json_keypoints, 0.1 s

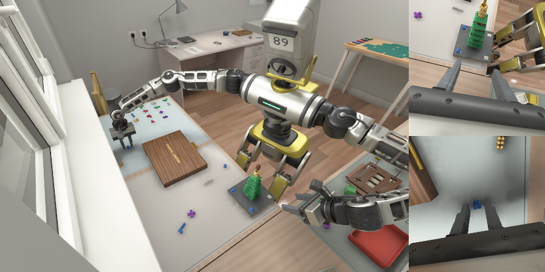R 489 -547 23, 0 0 -100, 97 -26 0, 28. L 306 233 157, -14 -69 -71, -98 20 0, 60. Base. Camera 763 273 759, -54 -52 -66, -69 72 0
{"right": {"points": [488.8, -547.5, 142.8, 466.0, -541.1, 22.8, 512.5, -553.7, 22.9]}, "left": {"points": [323.1, 316.2, 241.8, 267.3, 241.3, 156.5, 345.7, 225.5, 156.6]}, "base": [0.0, 0.0, 0.000]}

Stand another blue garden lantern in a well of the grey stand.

{"right": {"points": [489.5, -547.1, 137.8, 466.8, -540.7, 17.7, 513.4, -553.3, 17.9]}}
